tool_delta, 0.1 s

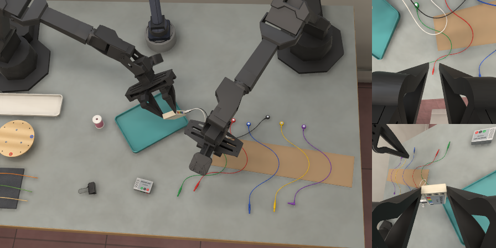R -173 1400 722, 46 75 -48, -87 49 -7, 39. L -58 1418 606, -15 99 5, 90 15 -42, 16. Camera 1541, -8 90 44, 100 9 0

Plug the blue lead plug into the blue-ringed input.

R500500500500500500496 L483549503486479481500
